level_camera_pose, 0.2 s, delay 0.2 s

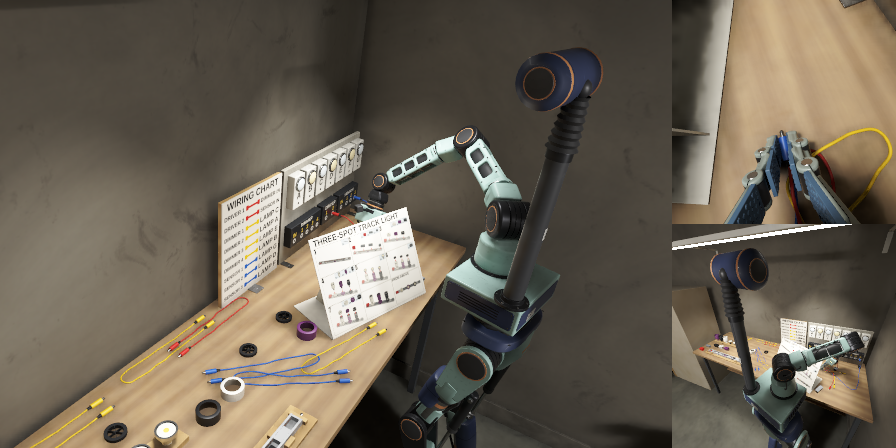R 179 1013 1640, -26 89 -37, -82 -1 57, 11. Base. Camera 1036, 5 48 88, 99 -10 0
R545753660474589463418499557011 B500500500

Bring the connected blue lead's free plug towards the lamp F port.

R545749661474590464418499557000
